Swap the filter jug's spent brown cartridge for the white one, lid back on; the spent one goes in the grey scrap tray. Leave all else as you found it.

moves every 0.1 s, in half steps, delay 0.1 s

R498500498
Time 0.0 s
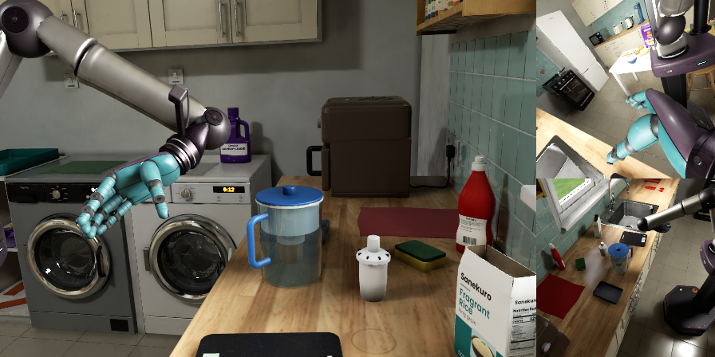C514 R445552410503549413400509502096t515488623i521606624m504606625r487607622l472604602e397482457

B505502500
B517506500
B532512500
B544517500
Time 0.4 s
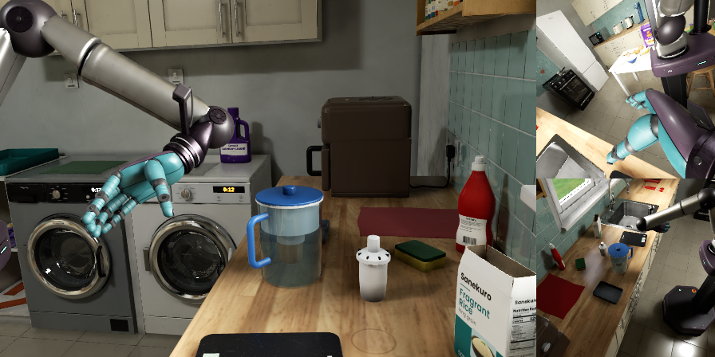C514 R448552411503549413400509502096t515488623i521606624m504606625r487607622l472604602e400482459

B549519500
B546518500
B536514500
B521508499
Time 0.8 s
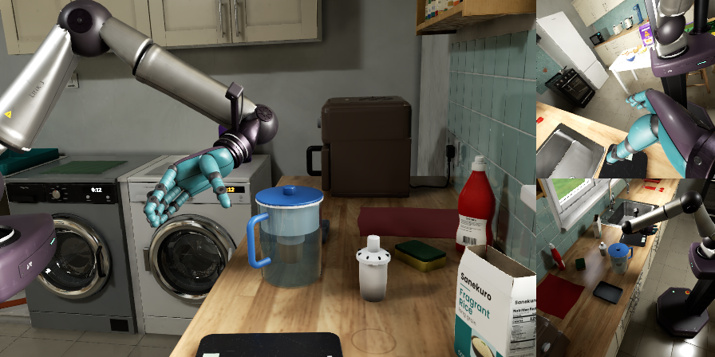C514 R468553422503548413400508502096t515488623i521606624m504606625r487607622l472604602e418482468

hold
hold
hold
R502500500
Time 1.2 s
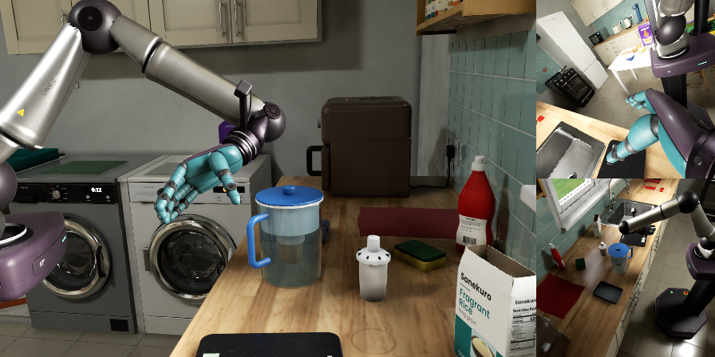C514 R470552423503549413400509502096t515488623i521606624m504606625r487607622l472604602e422481470

hold
hold
hold
hold
Rm500499500
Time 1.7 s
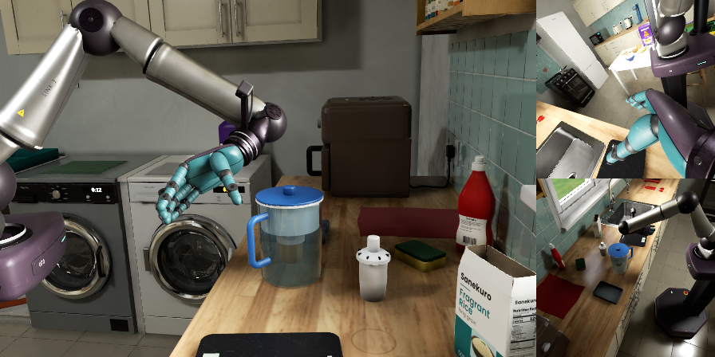C514 R470552423503549413400509502096t515488623i521606624m504606625r487607622l472604602e423482470

Ri498500500m500485500r500492501l500499501
Ri496500500m500453485r500462496l502480507
Ri495500500m501445465r502437471l505448498
Rm502459453r502447450l507438471
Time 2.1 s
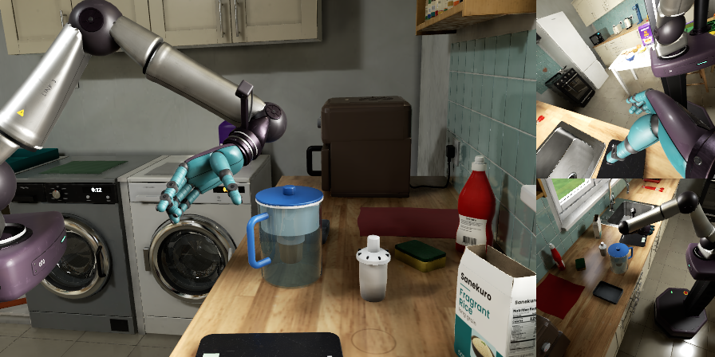C514 R471552423503549413400509502085t515488623i518605624m504572618r487580621l473591608e423482470

Ri498500500m502483465r502475452l505460452
Rr501496474l502487464
Rl500500483
Rr500500498
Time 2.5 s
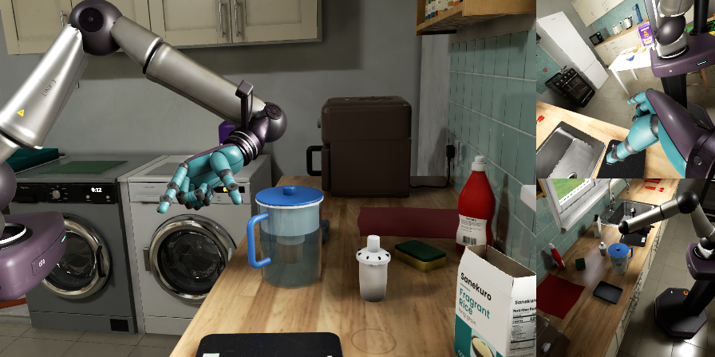C514 R471552423503549413400509502072t515488623i515605624m506544575r490540568l478538564e423482470

R498498500500496500500t500511501i500489501m500500499r500500498l500501497
R500496504502490502500
R503492512502480504500t500514501i500487501
R504490522503470506500t500512500i500487500
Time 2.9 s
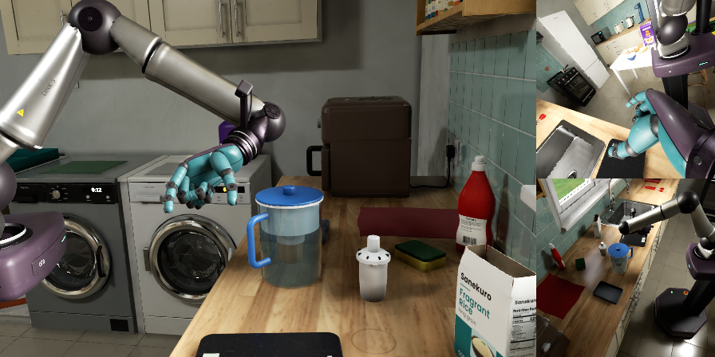C514 R471552423505549413400508499056t515498624i516595625m506544574r490540566l478539560e422481471

R507490531503462508500t500513500i500487500
R510492539503454508500t500512500i500488500
R512492541503450510500t500503500i500497500
R512492541503448510500t501512499i501488499m500500498r500501498l501500498
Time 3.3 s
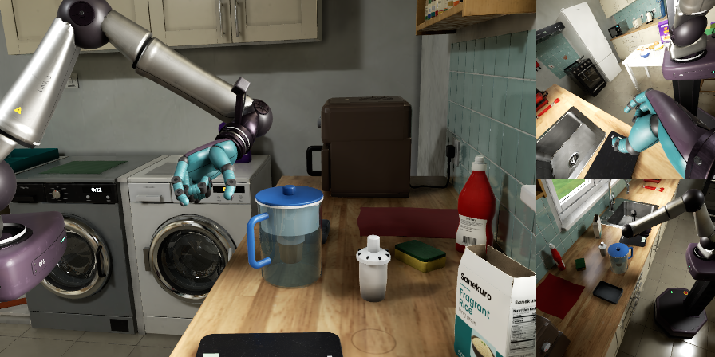C514 R473551428520551416402504479034t515513624i515579625m506544574r490540566l478539560e418478472

R512492541505448511500t500502500i500497500m499500500r500501500l501500500
R512494541505448511500t499503500i499499500m500500501r500500501
R512494539505448511500t499499500m500500501
R512494539503448510500
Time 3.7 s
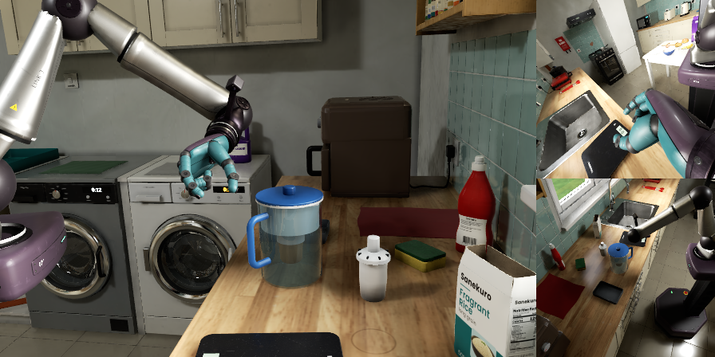C514 R476550436539554426412500453027t515517624i515575625m506543574r490540566l479539560e411474472

R512494537503448510500
R512496537503448510500
R512496535505448511500
R512496535505448511500
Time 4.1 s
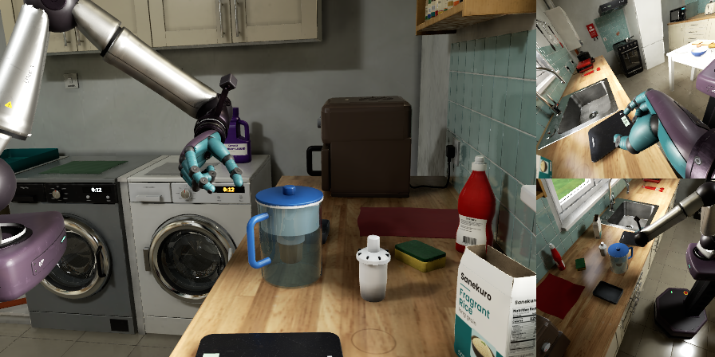C514 R479549442555558439428496431027t515517624i515576625m506544574r490540566l479539560e405470471

R514494536505448511500
R514494536505448511500
R514494536505448511500
R514496536503448510500
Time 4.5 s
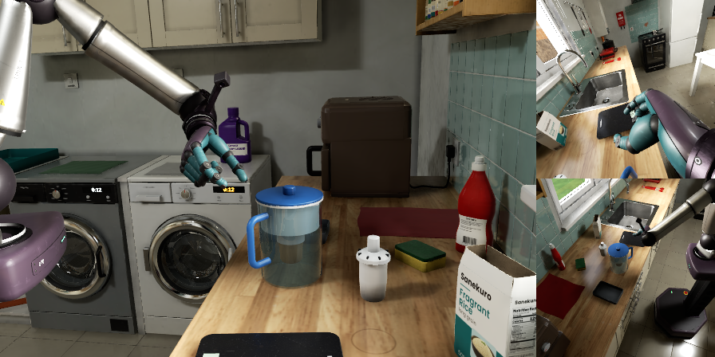C514 R482549449565563458450494414027t515517624i515576625m506544574r490540566l479539560e398467468

R514496536503448510500
R514496536503448510500
R514494536505448511500
R516496538505448513500
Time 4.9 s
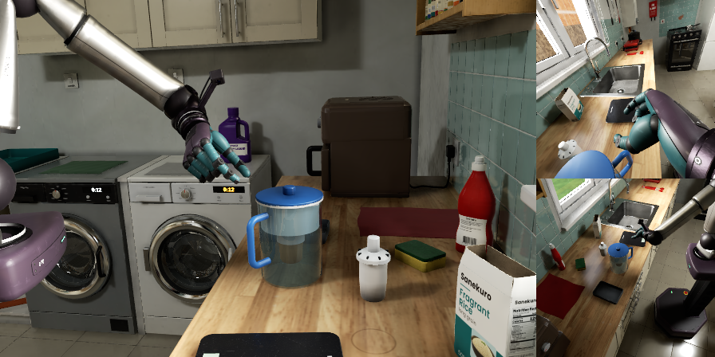C514 R484549455570567475472494404027t515517624i515576625m506544574r490540566l479539560e392464464

R518494538505448511500
R518494538505448511500
R518494538505448511500
R520496540505448511500
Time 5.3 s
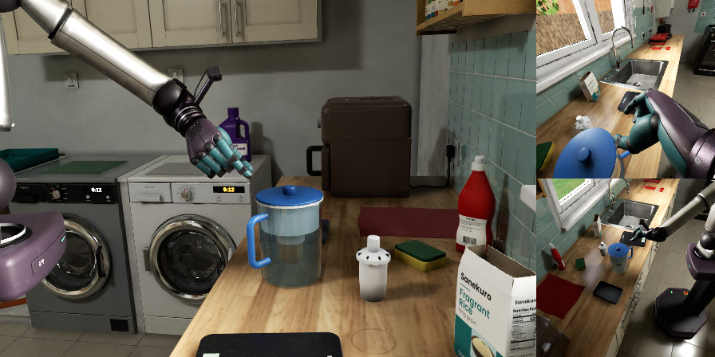C514 R488548462569572499503495400027t515517624i515576625m506544574r490540566l479539560e386462460

R520494540503448510500
R520496540503450508500
R517494534503458508500
R513496528503468506500
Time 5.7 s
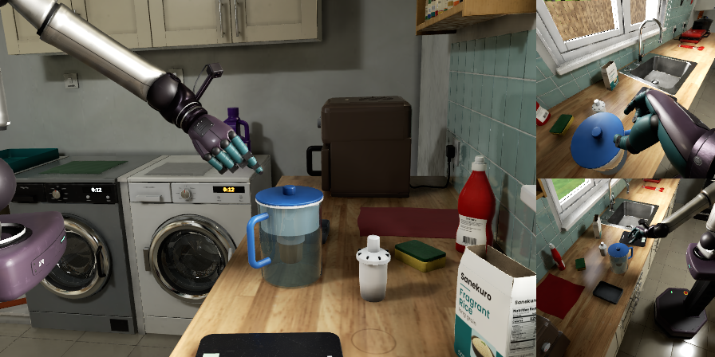C514 R491548470563575518530498405027t515517624i515576625m506544574r490540566l479539560e382461457

R508496519502478504500
hold
hold
hold
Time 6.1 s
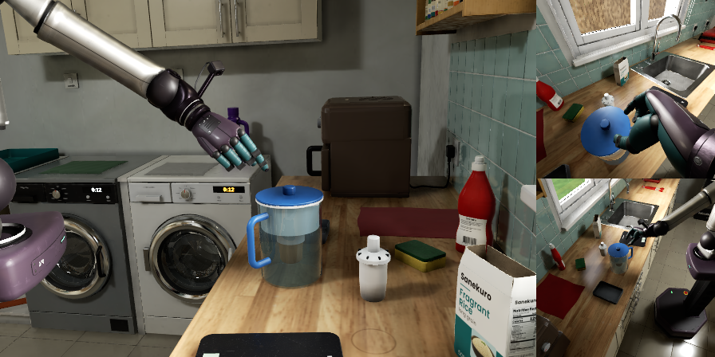C514 R492548473559577526541500409027t515517624i515576625m506544574r490540566l479539560e381461456

hold
hold
hold
R498498496
R496498496
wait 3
R510508497
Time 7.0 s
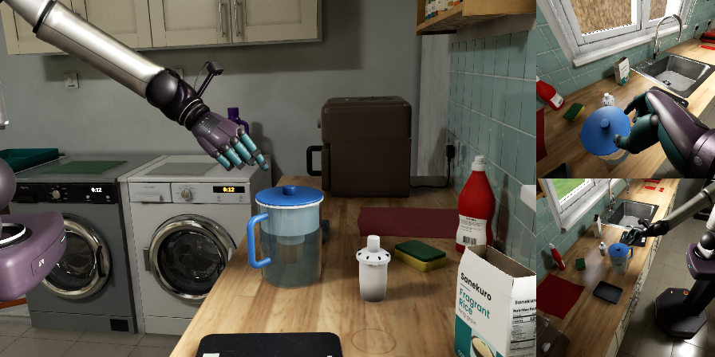C514 R492548473558577526541500409027t515517624i515576625m506544574r490540566l479539560e381461456

R524518496
R540530498
R550538501
R550542505
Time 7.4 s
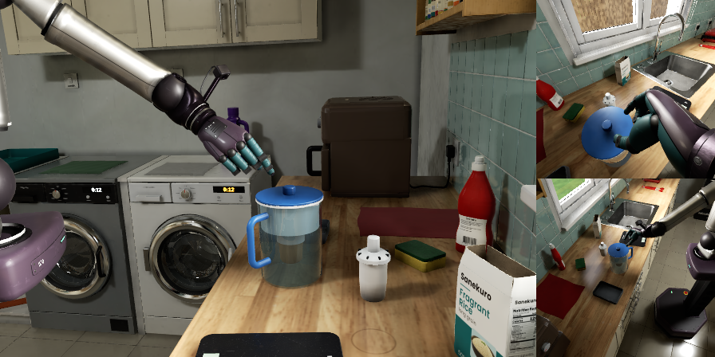C514 R496551473558577526541500409027t515517624i515576625m506544574r490540566l479539560e384462457

R544544506
R535540510
R529538509e543518531
R525532509
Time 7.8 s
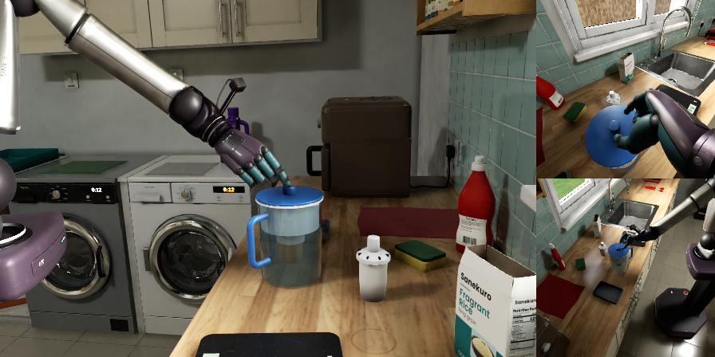C514 R503557475558577526541500409027t515517624i515576625m506544574r490540566l479539560e394464461

R519528506
R514518505
hold
hold
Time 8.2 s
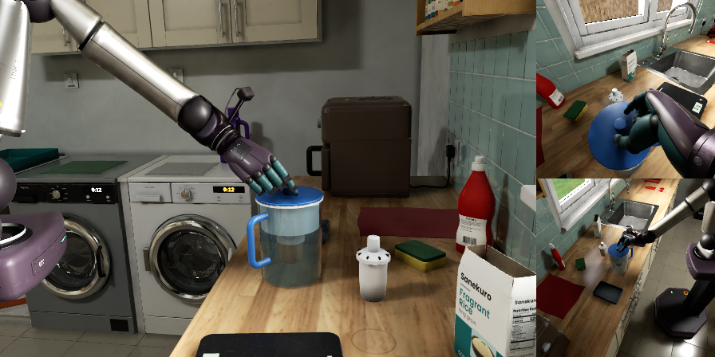C514 R506562476558577526541500409027t515517624i515576625m506544574r490540566l479539560e399467465

hold
R498500498
hold
Rt500505500i500495500
hold
Rt500505500i500495500
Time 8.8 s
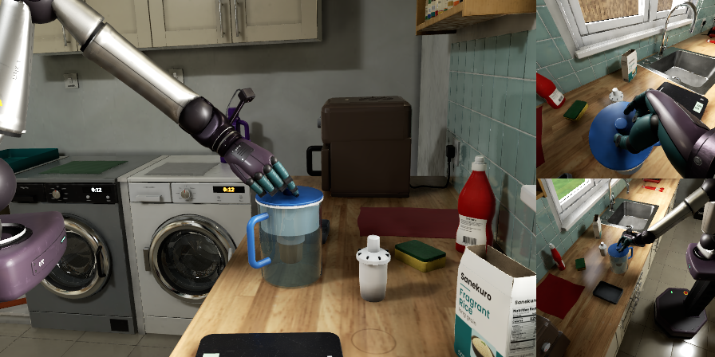C514 R506562476558577526541500409024t515520624i515574625m506543574r490540566l479539560e399467465

Rt500504500i500495500
Rt500503500i500495500
Rt500503500i500495500
Rt500504500i500495500
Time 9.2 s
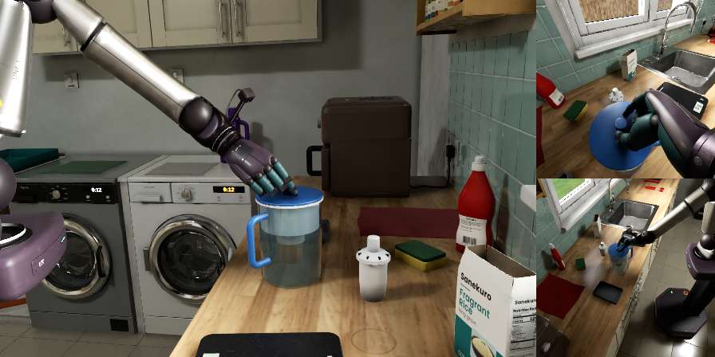C514 R506562476558577526541500409017t515524624i515568625m506543574r490540566l479539560e399467465

Rt500504500i500495500
Rt500504500i500495500
Rt500501500i500499500
Rt501508498i501492497m500500499r500500499l500500499
Rt501516495i502484494m500500497r500500497l500500497
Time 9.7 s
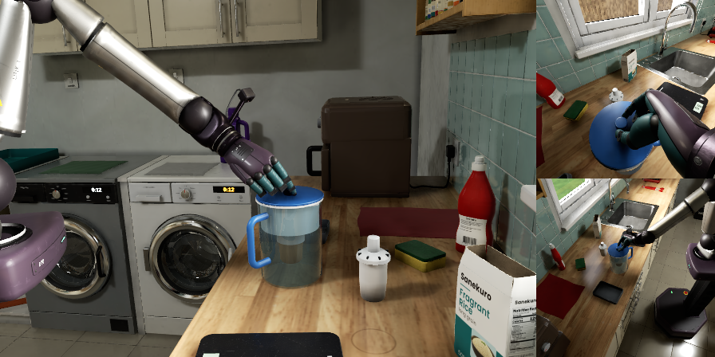C514 R506562476558577526541500409012t515526625i515564626m506543574r490540566l479539560e399467465

R498496498t502521493i503479492
R498480498i503481493m500500497r500500497l501500497
R498462502502498500500t502521494i503480493m500500497r500500497l501501497
R500446524502494500500m500500497r500500497
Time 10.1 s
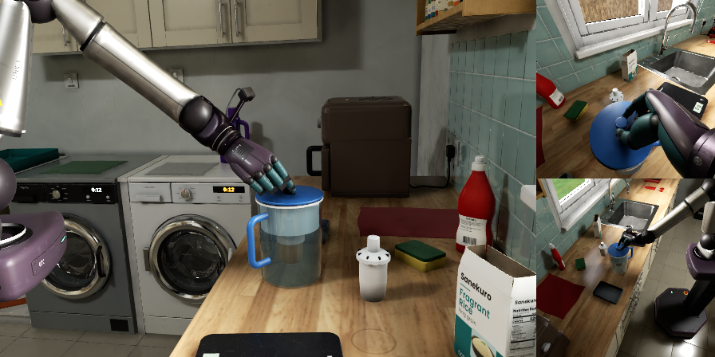C514 R507561476558577526541500409010t515528624i515563625m506544571r490540563l479539556e399467465

R502442555500490500500m500500497r500500497l500500498
R507458591500486500500m500500497r500500497l500500498
R510480622500486500500
R510502638500486500500m500500497r500501498l500501498
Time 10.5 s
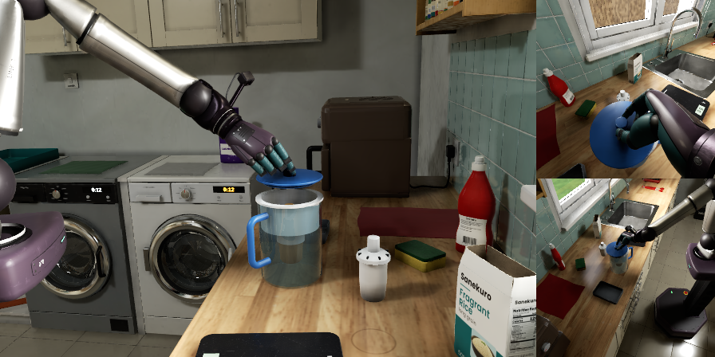C514 R507554483557577529545500411010t515528624i515563625m506544567r490540559l479540554e396466464

R509516646500486500500
R509524648500486498500
R509530646502486498500m500501498r500501499l500501499
R509534646502486498500e545544569
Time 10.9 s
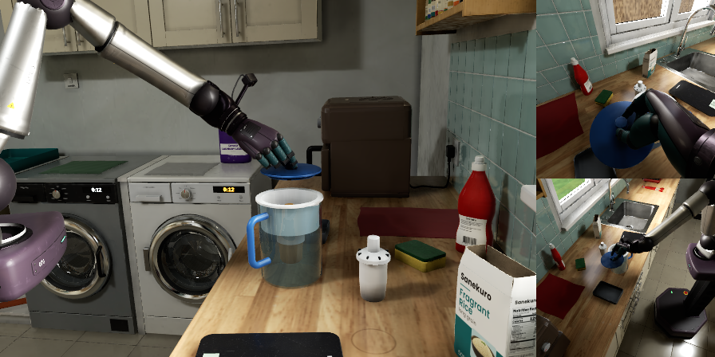C514 R509556508555577533552500415010t515528624i515563625m506544564r490541558l478541552e402469470

R509534646500486500500e545550573
R509534648500486500500r499501499e543554575
R509534646500486500500e543560573
R509536644502486500500e541564573
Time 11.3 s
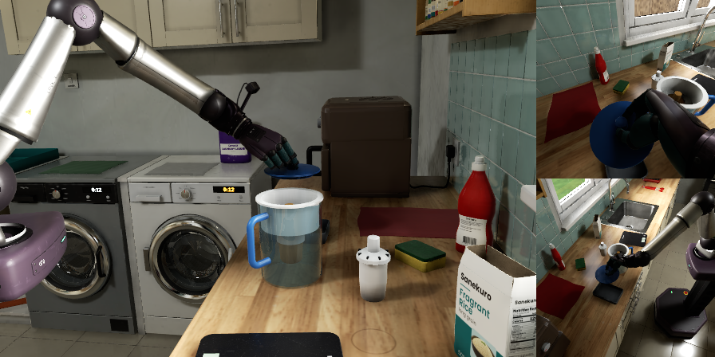C514 R511561531552577537558500419010t515528624i515563625m506545563r490542556l478542551e409476481

R509538644502486500500
R510544642502486498500
R510552640500484498500
R511566632500484498500
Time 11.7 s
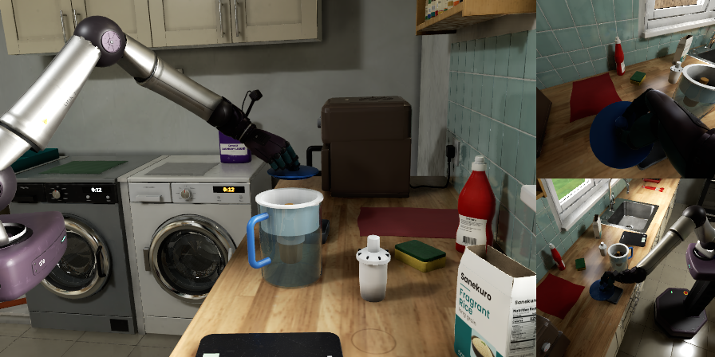C514 R513568553549577541564500423010t515528624i515563625m506545563r490542556l478542551e415486492

R509580624500484500500
R507598605502484500500
R505612587502484500500
R502616561502484498500e517594552
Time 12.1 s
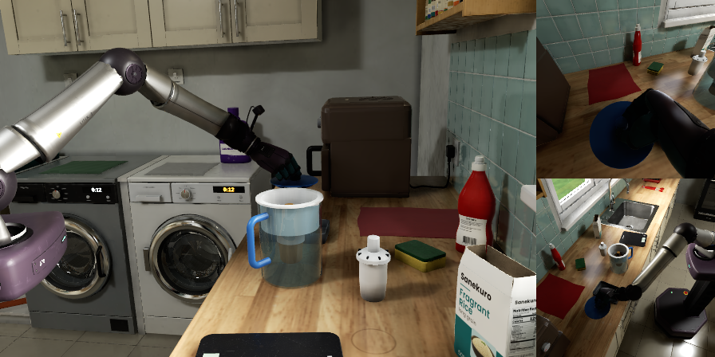C514 R514581572545577545570500429010t515528624i515563625m506545563r490542556l478542551e421502503

R500610538502486498500
R500590518
R499568506
R498550500
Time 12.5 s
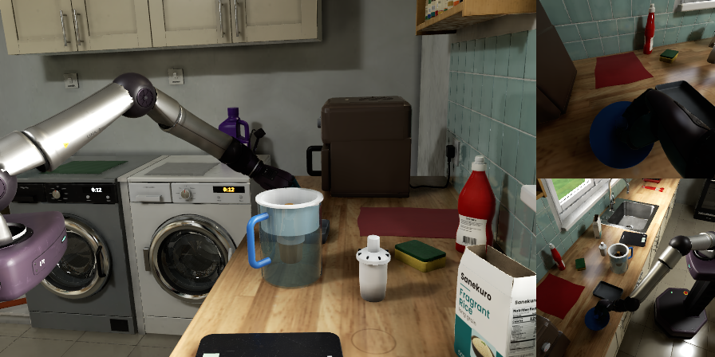C514 R515597579542577548575500434010t515528624i515563625m506545563r490542556l478542551e424514510

R498536498500498500500
R498524498
hold
hold
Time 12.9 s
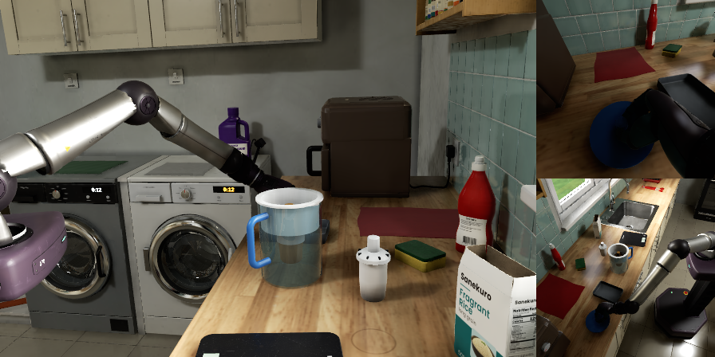C514 R515603580542577549575500434010t515528624i515563625m506545563r490542556l478542551e424519511

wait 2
Rt501510497i502490497
Rt499500500i500499500
Rt500498500i500502500
Rt500496500i500504500
Rt500491500i500510500m500500502r500499502l500499501
Rt500490500i500510500m500500504r501497503l500500503
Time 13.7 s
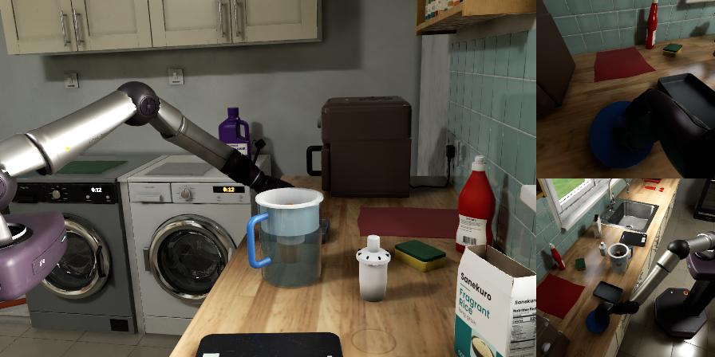C514 R515604579542577549576500434016t515525624i515567625m506545563r490542556l478542551e424519511

Rt500491500i500506500m500500506r500499506l500499503
Rm500500506r500500504l501498506
Rm500500506r500499503
Rt500501500m500499505r500500502l500500503
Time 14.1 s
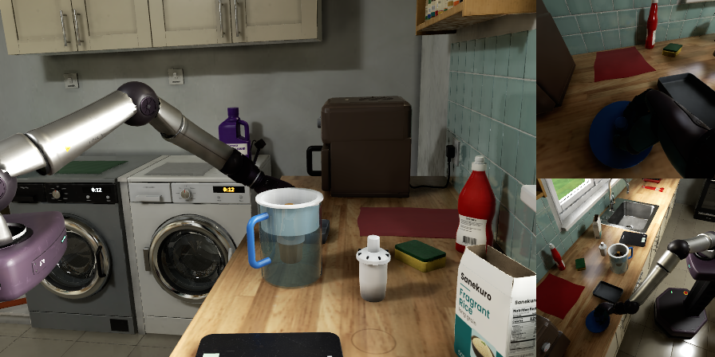C514 R515604579542577549576500434029t515515624i515575625m506545570r490540562l478540556e424519511

R498488498t500503500r500500502l500500502
R498470498t500504500i500498500r500501503
R498446484498500502500t500507499i501493499m500500499r500500501l501500500
R496424461491500505500t500501500i500501500m500500501r500500502l501500501
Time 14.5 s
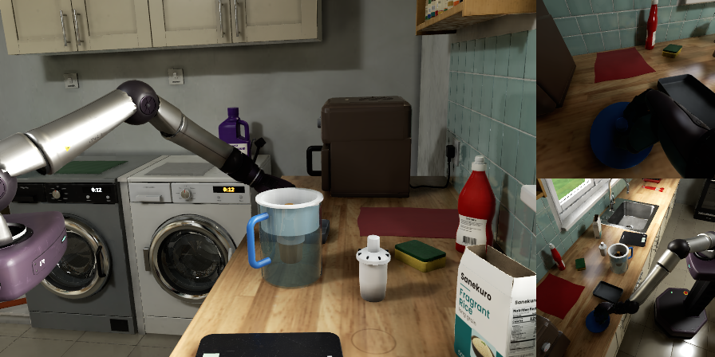C514 R515602579542577548576500434025t515518624i515573625m506544574r490540565l478539559e424519511

R495412431487498511500m500500501
R492412403483498512500e497402433
R492416383482496514500e494398423
R489424372480496516500e490402417
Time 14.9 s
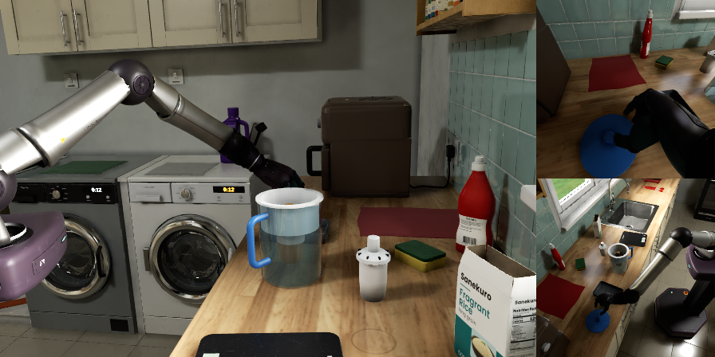C514 R514590569538582544576499435025t515519624i515575625m506544574r490540566l479539560e424507504

R490428366480496516500e489408412
R490434362480496516500e487416410
R490436360480496516500e483424410
R488438360480496516500
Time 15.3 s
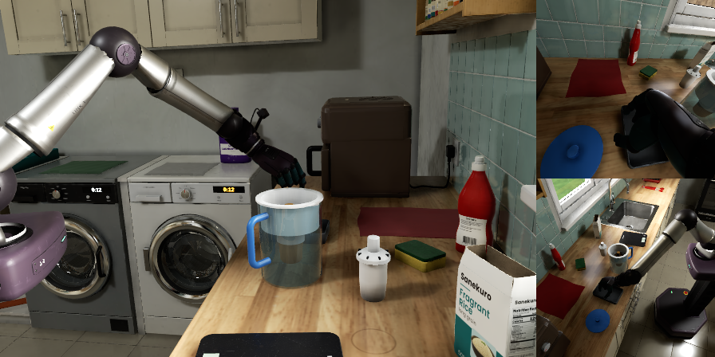C514 R513579549530588536577499437025t515519624i515575625m506544574r490540566l479539560e423492491

R488438360480496516500
R488438360480496516500
R490438358480496514500
R490438360480496514500
